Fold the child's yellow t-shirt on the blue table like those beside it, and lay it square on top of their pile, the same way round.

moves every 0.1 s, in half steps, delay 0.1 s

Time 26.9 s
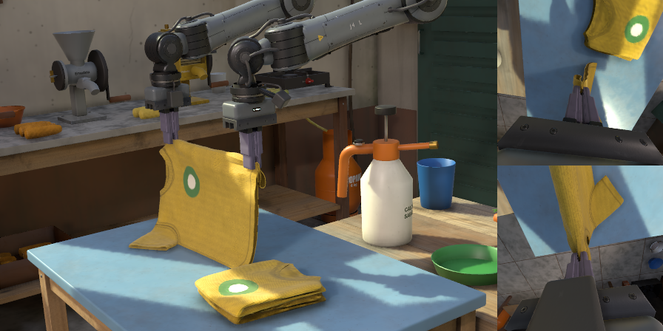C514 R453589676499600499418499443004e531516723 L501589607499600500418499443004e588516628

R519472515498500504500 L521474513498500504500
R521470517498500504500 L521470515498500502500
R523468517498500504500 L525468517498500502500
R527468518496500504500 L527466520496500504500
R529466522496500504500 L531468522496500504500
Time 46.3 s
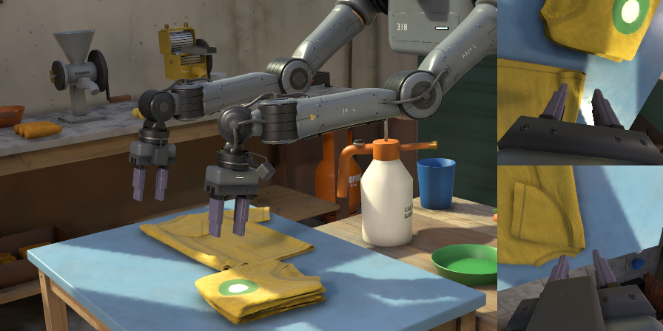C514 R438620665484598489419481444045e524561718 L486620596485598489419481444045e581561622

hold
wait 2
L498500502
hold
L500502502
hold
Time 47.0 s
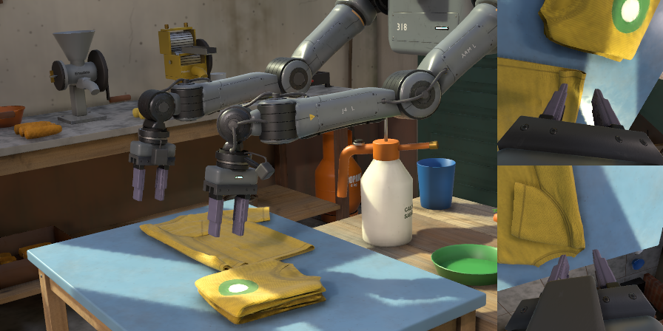C514 R438621665484598489419481444045e524561718 L485620596485598489419481444045e581560622

hold
hold
R500496500 L500496500
R500484500e500486498 L500484500e502490502
R500470500e500468498 L500470500e500472502
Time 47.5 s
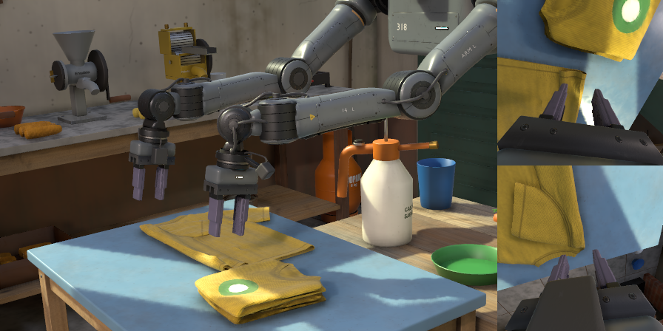C514 R438620665484598489419481444045e524561718 L486620596485598489419481444045e581560622

R500456498e500456498 L498456500e500460500
R500448500e500456500 L498446498e500458500
R500448500e500456500 L500446500e500458500
R500456500e498456500 L500456500e500458498
R500460500e498458500 L500460500e500458498
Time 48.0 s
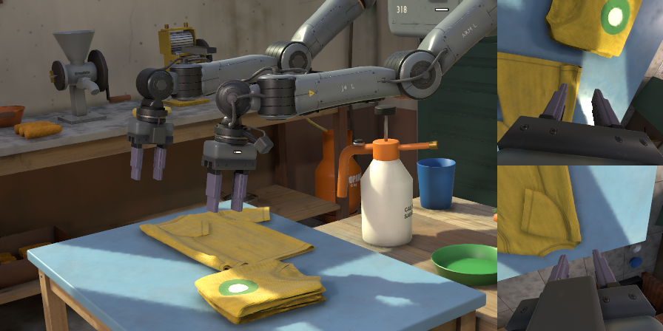C514 R438607665484598489419481444045e524550718 L486607597484598489419481444045e581551622

R500460502e500458500 L500460500e500460500
R500458500e500458500 L500460500e500458500
R500460500e500456500 L500460500e500458498
R500466500e498456498 L500466498e500458498
R500480500e498466498 L500480500e500468500
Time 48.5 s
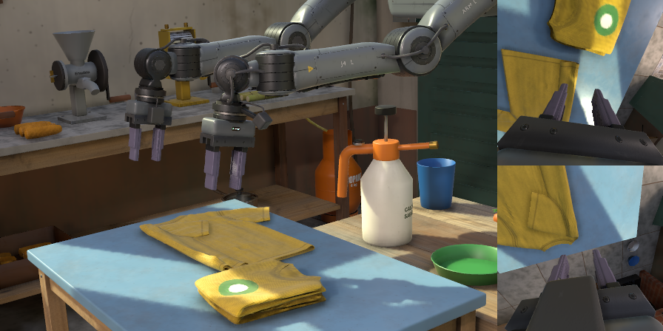C514 R438595665484598489419481444045e524536718 L485595596484598489419481444045e581536622

Le500486500
hold
hold
hold
hold
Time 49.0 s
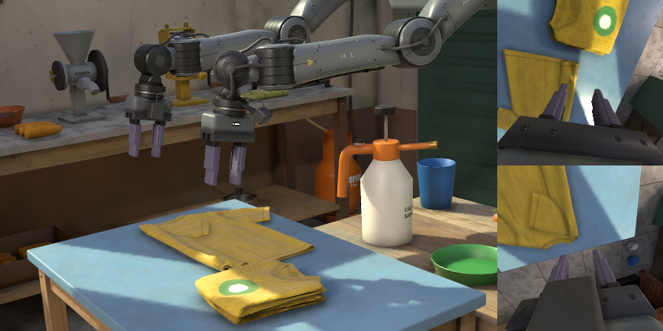C514 R438594665484598489419481444045e524535718 L486594597485598489419481444045e581535622

R520502507502500498500 L515502509
R541504514502500496497 L529506518502500498497
R559510521502498496500 L542514526
R563512522502500496500 L542516528502500496500
R565514522504500496500 L544520529504500496500
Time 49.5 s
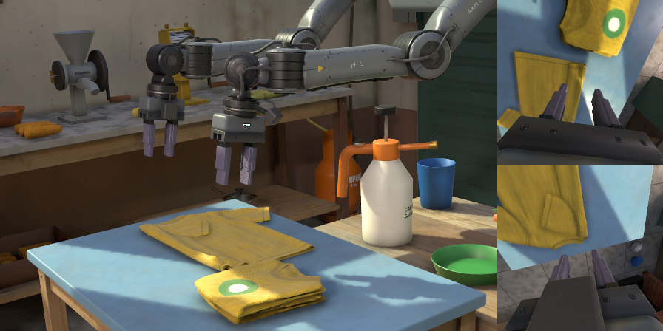C514 R448596669486599490419483444042e531543721 L492596601486598490419482444045e586541624

R567518522504500496497 L544522531504500496500
R574524524504500496500 L548528531504500494497
R576530528504500494500 L548532533504500494494
R574534528504500494500 L546534531504500496500
R572536526504500494500 L544536529504500496500
